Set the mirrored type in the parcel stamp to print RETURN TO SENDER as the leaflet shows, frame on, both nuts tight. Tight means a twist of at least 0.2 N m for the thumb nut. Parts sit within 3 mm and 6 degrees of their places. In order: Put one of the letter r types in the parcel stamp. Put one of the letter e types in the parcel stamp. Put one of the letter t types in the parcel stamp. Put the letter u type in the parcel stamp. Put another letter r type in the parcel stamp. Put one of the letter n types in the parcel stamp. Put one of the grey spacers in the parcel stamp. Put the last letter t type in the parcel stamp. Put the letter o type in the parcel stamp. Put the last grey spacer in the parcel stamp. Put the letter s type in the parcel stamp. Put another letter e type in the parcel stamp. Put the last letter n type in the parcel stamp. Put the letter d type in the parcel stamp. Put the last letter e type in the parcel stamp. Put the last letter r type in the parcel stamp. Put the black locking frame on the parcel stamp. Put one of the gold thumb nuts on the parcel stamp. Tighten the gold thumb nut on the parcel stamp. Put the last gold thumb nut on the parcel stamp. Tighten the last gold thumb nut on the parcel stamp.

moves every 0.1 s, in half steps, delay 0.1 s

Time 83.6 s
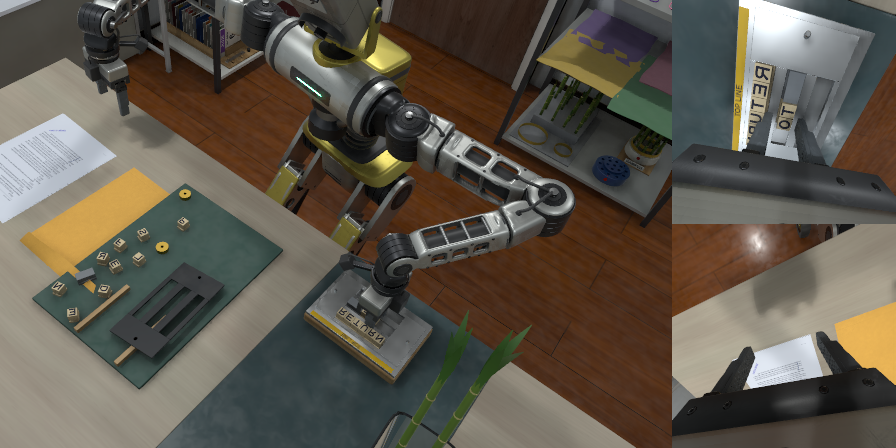C550 R400742528500600500569500427071e425692595 L555758402500600499561500580030e622690425

R500500500500500500465
hold
hold
R493504503500508500500 L498488500
R484508510500518500500 L498474502502500500500
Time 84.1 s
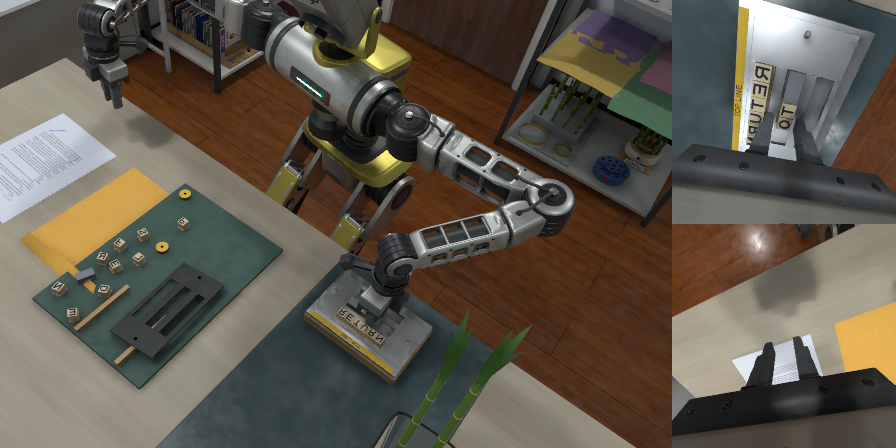C550 R400742528500600500569500427027e425692595 L555758402500600499561500580028e622690425

R467514519500536500500 L496450497
R451520529500556500500 L497430492
R438528537500572500500 L496436485
R431532544500582500500 L497458481
R431532542500580500500 L496480487
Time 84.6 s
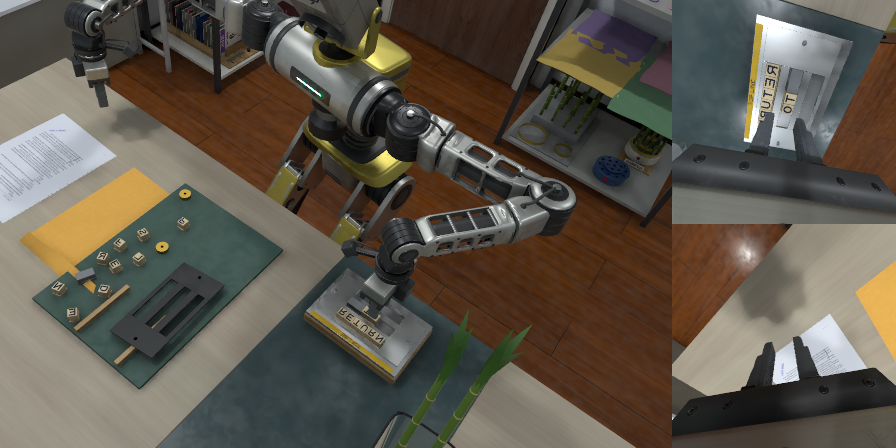C550 R389747534500600500533500406027e426693596 L554745401500600500560500580028e622690425

R440528538500572500500
R456520526502552502500
R471512516502532502500
R487506508500516500500
hold
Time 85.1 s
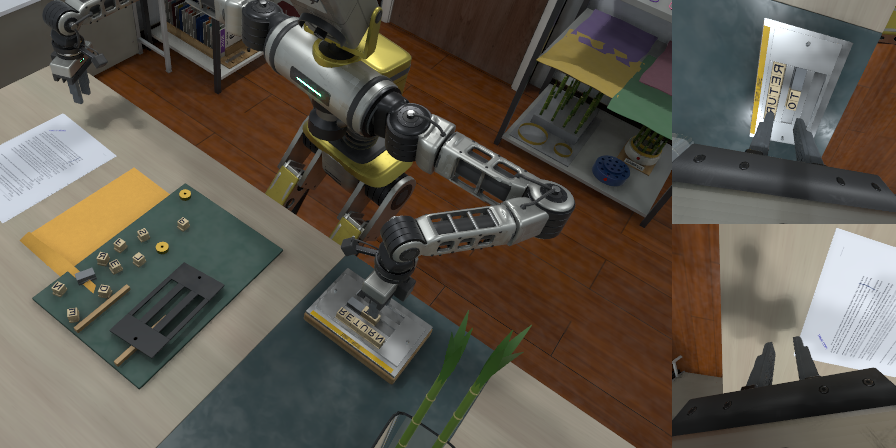C550 R375753543500600500477500403027e425693595 L553742399500600500560500580028e621690424

hold
hold
hold
B500500502
B500500508
B500500519
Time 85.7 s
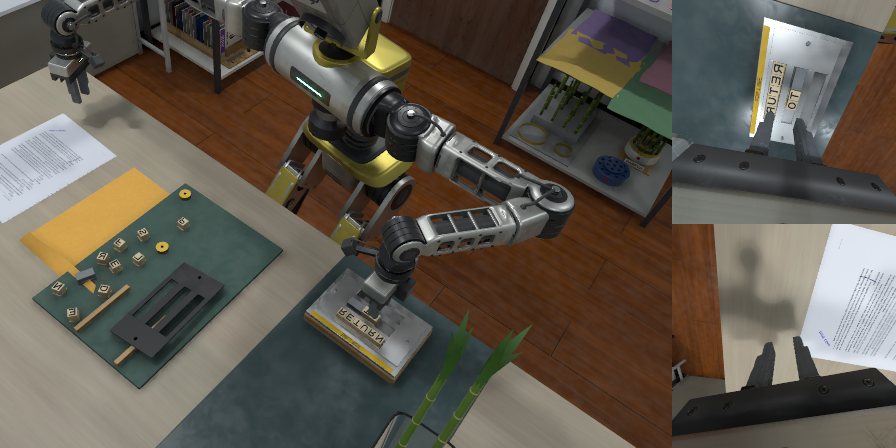C550 R375753543500600500475500403027e425694594 L554742399500600500560500580028e621690425

B500500530
R498500498 L502500498 B500500541
R498500498 B500500550
R501500496 L502500500500498500500 B500500559
B500500566
